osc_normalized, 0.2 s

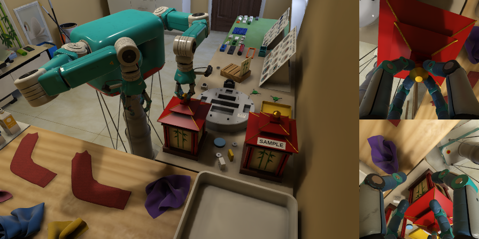R 417 -283 343, 0 0 -100, -31 95 0, 52, tips 0 -33 123, 33 0 123, 0 33 123, -33 0 123. L 468 -68 295, 1 0 -100, 98 -19 1, 22, tips 0 17 123, 17 0 123, 0 -18 123, -18 0 123. Base. Camera 967 -697 872, -49 57 -66, 78 63 -2

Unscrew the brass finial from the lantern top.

[0.000, 0.000, -0.003, 0.000, 0.000, 0.000, 0.16, 0.000, 0.000, 0.000, 0.000, 0.000, 0.000, 0.000, 0.000, 0.000, 0.000, 0.000, 0.000, 0.005, -0.002, -0.002, 0.002, 0.006, 0.688, 0.89, 0.000, 0.000, 0.000, 0.000, 0.000, 0.000, 0.000, 0.000, 0.000, 0.000, 0.000, 0.000, 0.000, 0.000, 0.000]
